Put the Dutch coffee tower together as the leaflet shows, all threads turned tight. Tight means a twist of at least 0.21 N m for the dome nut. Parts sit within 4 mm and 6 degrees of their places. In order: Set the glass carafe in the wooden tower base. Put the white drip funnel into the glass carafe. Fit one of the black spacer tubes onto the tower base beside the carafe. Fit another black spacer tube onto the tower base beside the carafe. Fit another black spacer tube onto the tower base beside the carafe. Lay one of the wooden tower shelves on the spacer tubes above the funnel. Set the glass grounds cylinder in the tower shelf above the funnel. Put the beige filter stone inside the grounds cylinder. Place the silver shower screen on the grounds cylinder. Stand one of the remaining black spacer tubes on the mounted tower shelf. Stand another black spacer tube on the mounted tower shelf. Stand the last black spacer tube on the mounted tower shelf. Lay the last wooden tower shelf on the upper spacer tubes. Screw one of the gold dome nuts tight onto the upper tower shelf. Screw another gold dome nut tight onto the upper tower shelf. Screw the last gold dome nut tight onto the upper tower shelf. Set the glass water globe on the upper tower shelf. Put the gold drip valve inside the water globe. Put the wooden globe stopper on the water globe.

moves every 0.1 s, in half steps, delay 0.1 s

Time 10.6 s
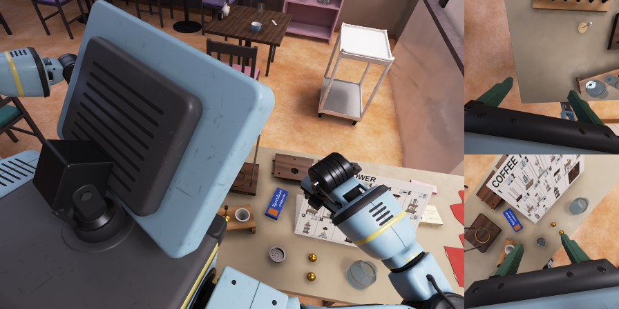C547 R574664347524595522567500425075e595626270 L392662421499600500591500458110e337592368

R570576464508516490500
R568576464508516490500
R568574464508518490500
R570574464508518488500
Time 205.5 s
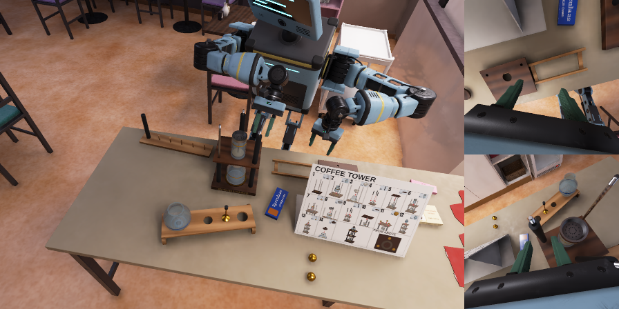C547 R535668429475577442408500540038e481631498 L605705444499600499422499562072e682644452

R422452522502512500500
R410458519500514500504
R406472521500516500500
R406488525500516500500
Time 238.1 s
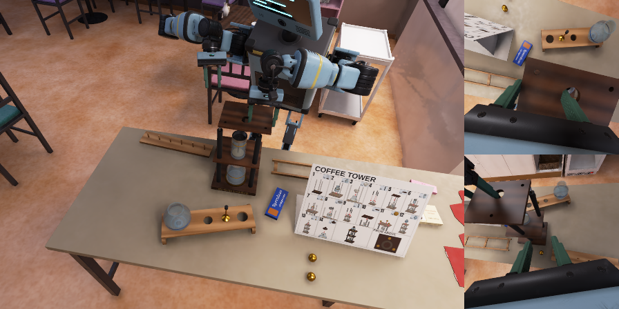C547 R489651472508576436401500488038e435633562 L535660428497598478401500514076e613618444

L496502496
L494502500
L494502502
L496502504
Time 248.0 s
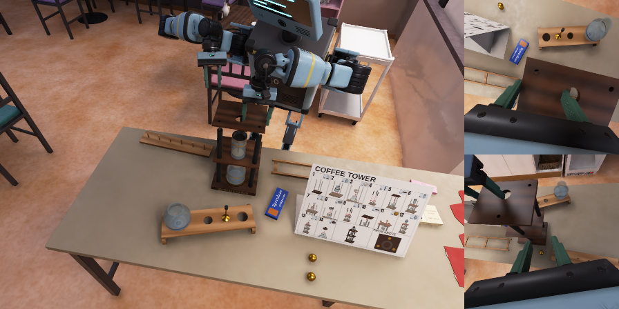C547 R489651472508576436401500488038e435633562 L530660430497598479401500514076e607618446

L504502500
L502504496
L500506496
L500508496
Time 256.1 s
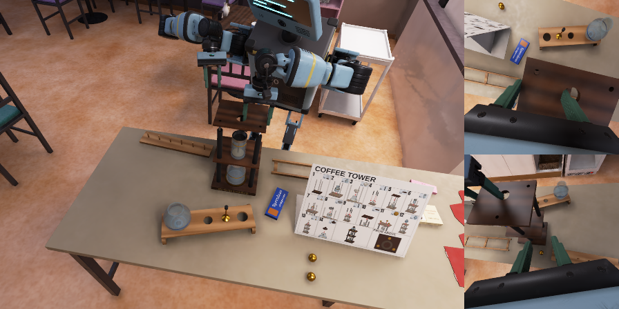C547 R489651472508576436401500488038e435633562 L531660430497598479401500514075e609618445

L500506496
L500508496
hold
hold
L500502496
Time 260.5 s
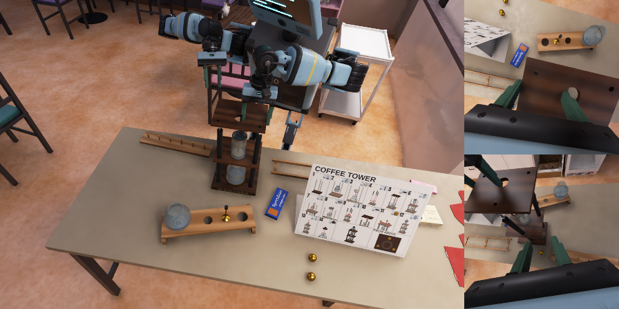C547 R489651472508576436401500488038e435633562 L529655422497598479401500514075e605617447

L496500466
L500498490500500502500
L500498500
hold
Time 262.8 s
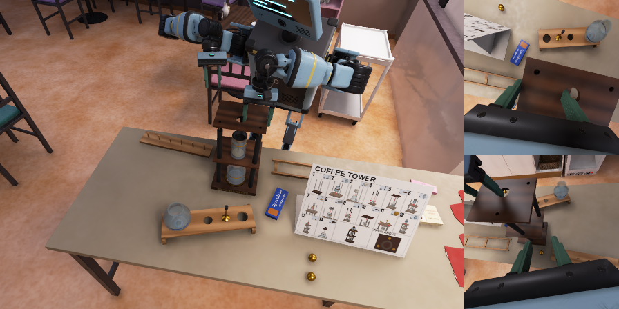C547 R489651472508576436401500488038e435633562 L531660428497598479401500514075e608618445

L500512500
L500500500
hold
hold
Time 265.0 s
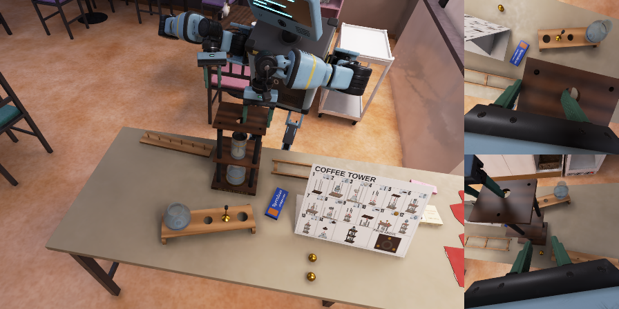C547 R489651472508576436401500488038e435633562 L531661428497598478401500515075e608618445

L502500502
L500502502
L500502502
L500502502
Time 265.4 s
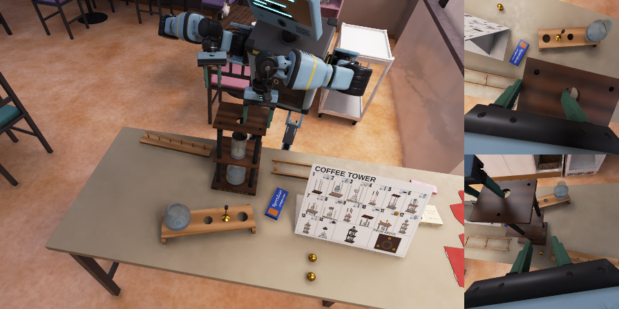C547 R489651472508576436401500488038e435633562 L531661428496598479401500515075e608619445

hold
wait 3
L500500502
L500504502
L500508502
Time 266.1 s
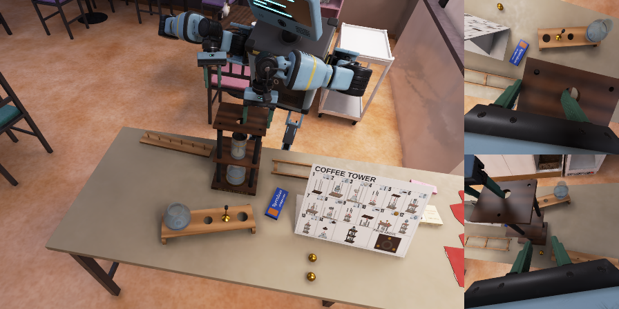C547 R489651472508576436401500488038e435633562 L531662428496598479401499515075e609619445

L500508500
L500510500
L500510500
L500510498
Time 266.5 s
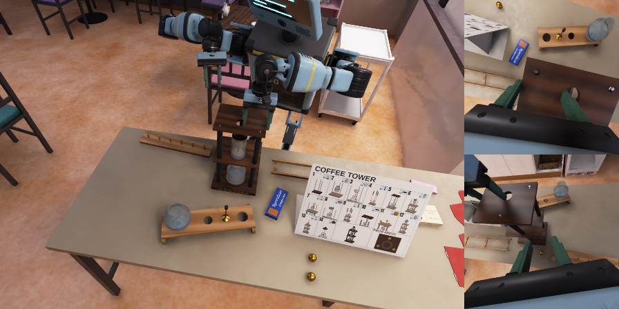C547 R489651472508576436401500488038e435633562 L531664428496598479401499515076e609620444

L500512498
L500500500
hold
hold
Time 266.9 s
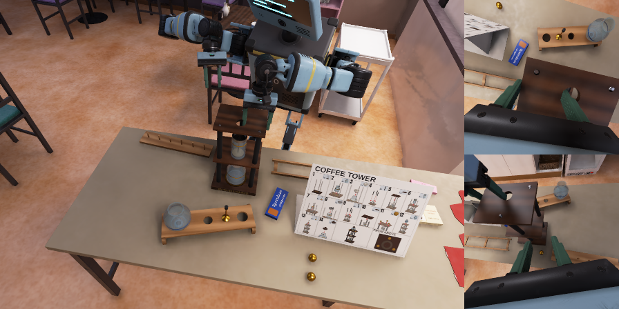C547 R489651472508576436401500488038e435633562 L531664428496598479401499515075e609620444

hold
hold
hold
L500496500
hold
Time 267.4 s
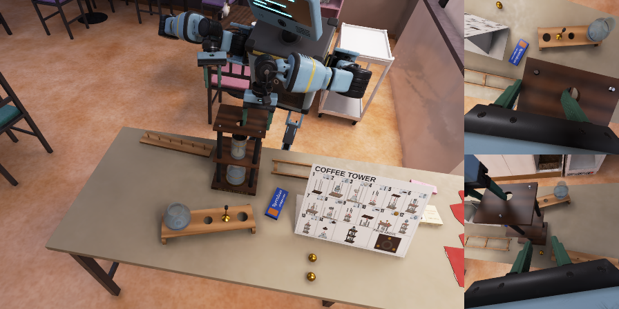C547 R489651472508576436401500488038e435633562 L531664428496598479401499515075e609621444

L502496500
L504498502
hold
hold
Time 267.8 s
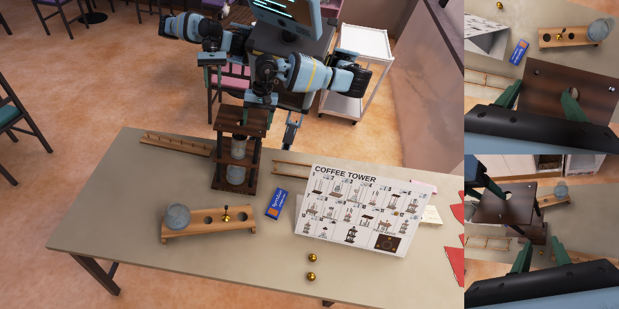C547 R489651472508576436401500488038e435633562 L531664428496598479401499515075e609620444

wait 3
L496498498
L494498496
L494500498
hold
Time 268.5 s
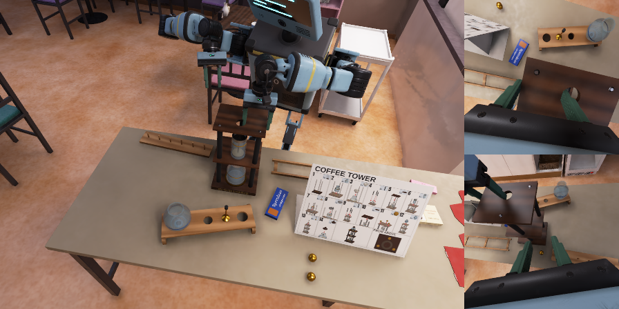C547 R489651472508576436401500488038e435633562 L531663427497598479401500515075e608620444

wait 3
L500500500
L502500500
L502500500
L502502500
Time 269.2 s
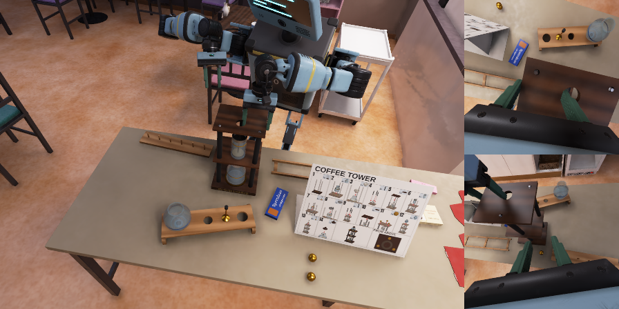C547 R489651472508576436401500488038e435633562 L531664427496598479401500515075e608621444

L502506500
L500508500
L500506500
L500504500
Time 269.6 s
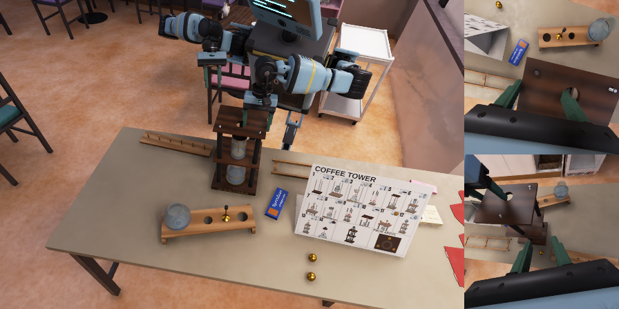C547 R489651472508576436401500488038e435633562 L531665427496598479401499515075e609621444

hold
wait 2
L500500500
L500504500
L500506500
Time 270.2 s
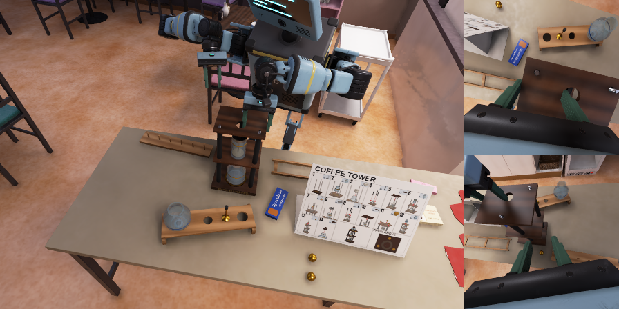C547 R489651472508576436401500488038e435633562 L531666427496598479401499515075e609622444

L500506500500500500511
hold
hold
L500502500
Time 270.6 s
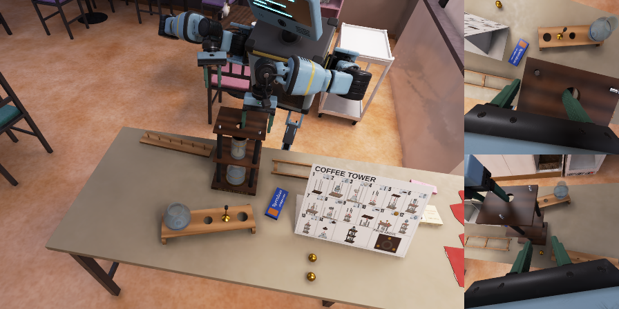C547 R489651472508576436401500488038e435633562 L531667427497598479401500515086e609622443

hold
hold
hold
R502512500502504500500 L498486500
R506530502502508500500 L500470500500502500500
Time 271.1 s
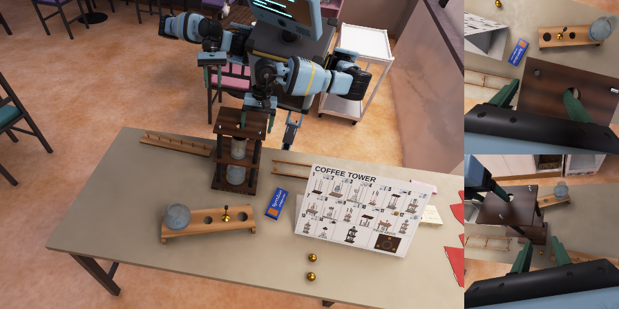C547 R489651472508576436401500488038e435633562 L531667427496598479401500515086e609622443

R512556502504514500500 L512452502498504500500
R516576504508522500510 L526442504496506500500
R520590504510524500500 L552442506492514502500e556466502
R522596504510526500500 L576448508490520502500
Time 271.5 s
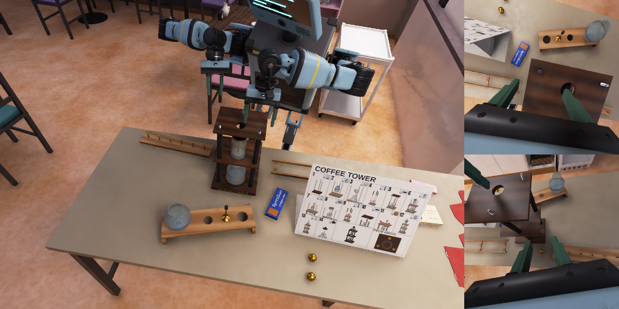C547 R491662473501579438400500499039e435635558 L534657428496597478402500518086e611618444

R524598506508526498500e512514446 L592452511488522502500
R522598506508526498500 L596456511488524504500
R522596506510528498500 L596456511488524504500
R522598506510528498500 L594456511488524504500
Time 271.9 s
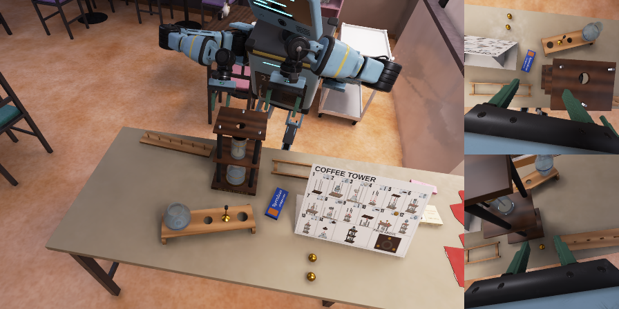C547 R496684473490583444402501519048e437639547 L552646430489595470406499534086e633613444

R522596506510526498500 L592458511490524504500
R522596508510526496500 L586460511490522502500e592506523
R522596506508528496500e526550444 L564470508492518502500
R522596506508528496500e528552448 L540480506496512502500
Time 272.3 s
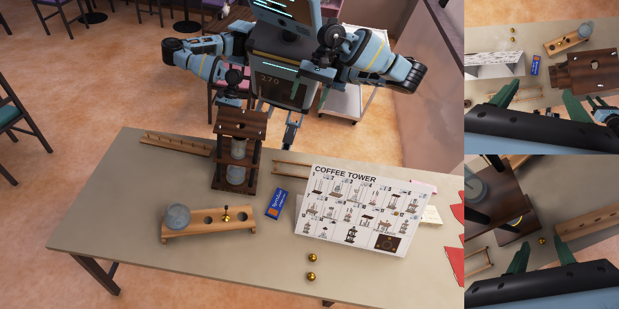C547 R501706475481587454408501539048e442649532 L572637432479591465414500550086e655615447

R522592506508524496500e530556456 L518492502
R520586506508522496500
R514562504506518496500
R510538504504510498500
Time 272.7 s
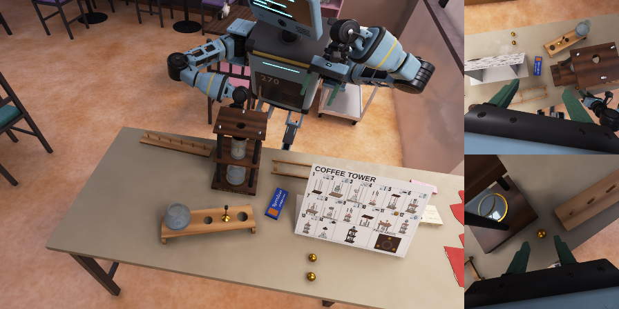C547 R506727476475590464417500556048e448661522 L578634433477591465417500555086e661616449

R506516502
hold
L500500500
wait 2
R498506498
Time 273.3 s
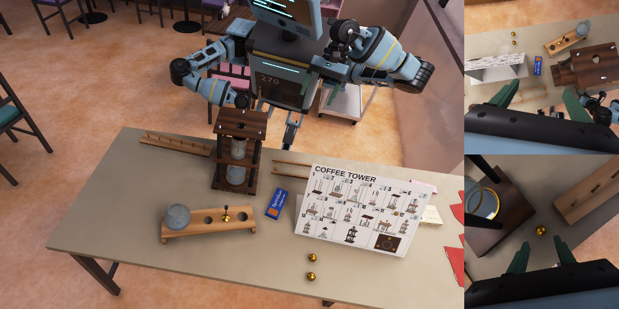C547 R507732476475591466420500560048e450665520 L578634433477591465416500555086e660616449

R496512494
R492522490500502500500
R490530486
R488536484
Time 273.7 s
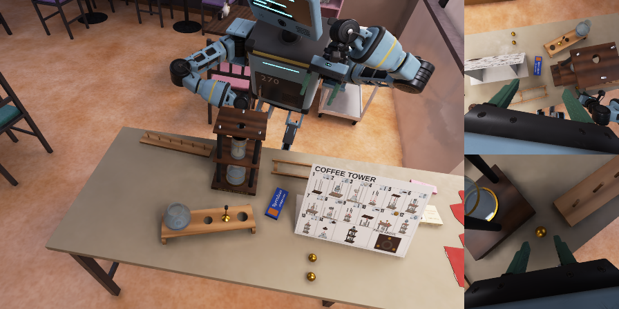C547 R506734475474591467420500560048e450666521 L578634433477591465416500555086e660616449

R488538484
R488536484
R490532486
R492524490
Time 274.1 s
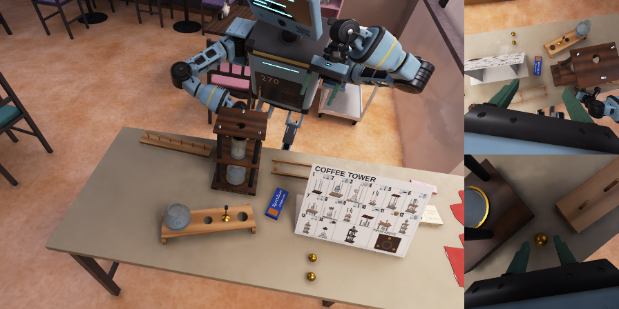C547 R503743472474591467420500561048e451670521 L578634433477591465416500555086e660616449

R496514494
R498506496
hold
hold
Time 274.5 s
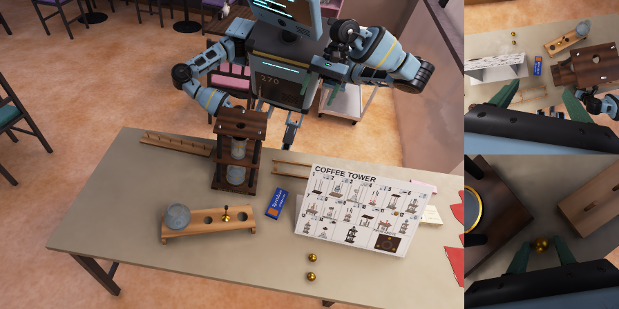C547 R502746470474591467420500561048e451672521 L578634433477591465416500555086e660616449

R500500500500500498476
hold
hold
hold
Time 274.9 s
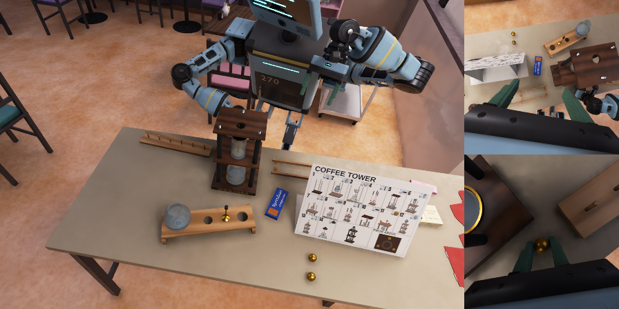C547 R502746470475591467420500560028e451672522 L578634433477591465416500555086e660616449

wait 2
R500498500500500500493
R500488502500500500504
R500476500
R500472500
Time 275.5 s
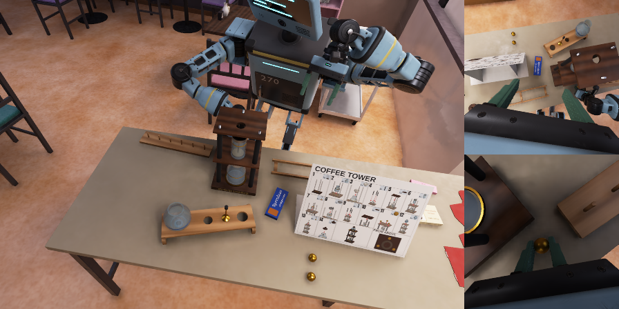C547 R502744470475591467420500560028e451671522 L578634433477591465416500555086e660616449

R500472500
R500482500
R500494500500500502500
hold
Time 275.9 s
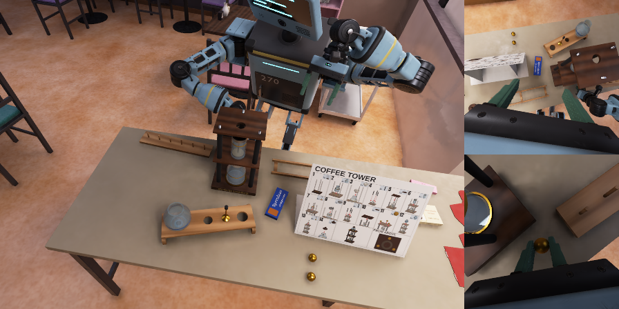C547 R502740470475591467420500561028e450668522 L578634433477591465416500555086e660616449

hold
R500486500500498500500
R502466500500494500500
R504438500500490500500
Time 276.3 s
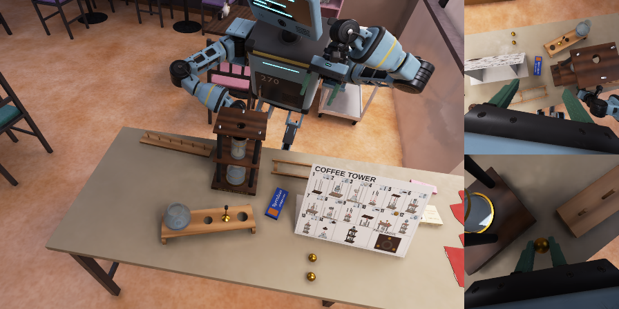C547 R502738470475591466420500560028e450668522 L578634433477591465416500555086e660616449

R508416504500488500500e488444504
R508402504500486500500
R508396502500484500500
R508396502500484500500
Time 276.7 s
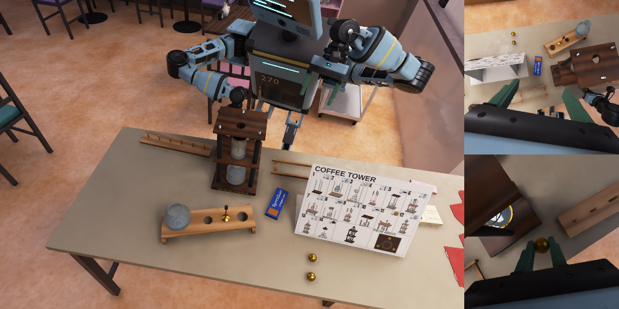C547 R504718471479591463414500551028e447657523 L578634433477591465416500555086e660616449

R508396502500484500500
R508396502500484500500
R508396502500484500500e498438516
R508396502500484500500e500438514
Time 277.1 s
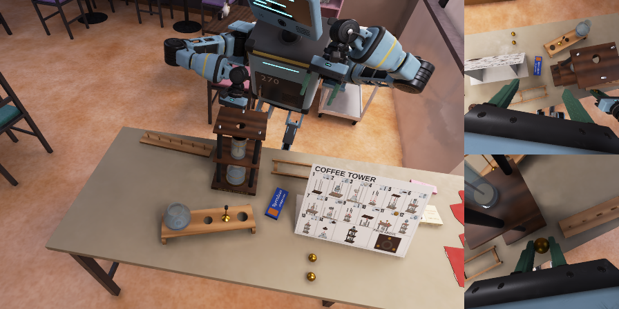C547 R506695471484591461408501540028e446644526 L578634433477591465416500555086e660616449

R510396500500484500500e506444514
R514402490500486500500
R518410480500486500500
R524416464500486500500
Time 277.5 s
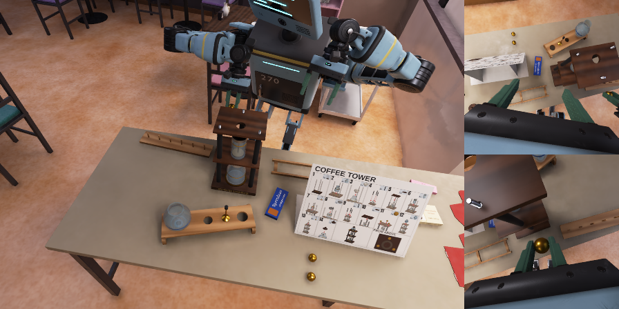C547 R509673470488591459404501529028e447631529 L578634433477591465416500555086e661615449

R532422450500488500500
R534438434500488502500
R534456424500488500500
R528474430498490500500
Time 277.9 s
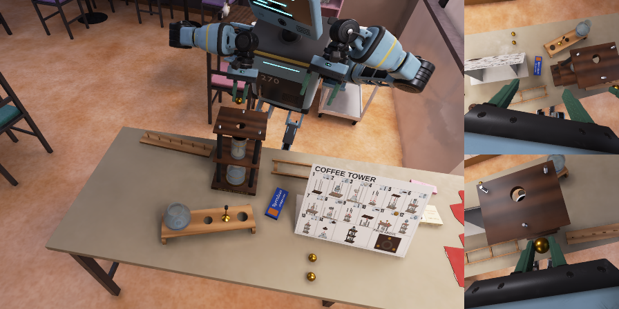C547 R516657458492591459402500519028e454624522 L578634433477591465416500555086e660615449

R520488444498492500500
R510496470e514496488
R502498492498498500500e504494500
hold
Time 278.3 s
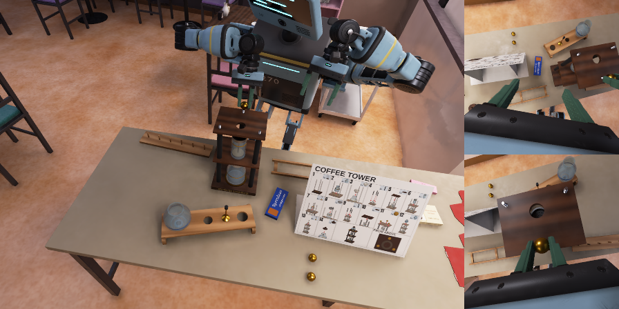C547 R519655448494591458401500514028e461623515 L578635433477591465416500555086e660616449

hold
hold
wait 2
R500500500
R498502498
